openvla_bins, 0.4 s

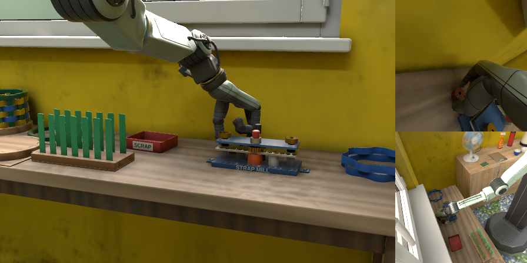R 96 26 1087, 0 97 23, 94 -7 33, 27, tips 19 24 149, 20 88 150, 8 52 90, -14 49 80. Camera 304, 0 -97 -23

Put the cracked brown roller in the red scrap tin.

128 131 129 128 128 128 57 128 130 128 128 127 128 128 128 128 128 128 128
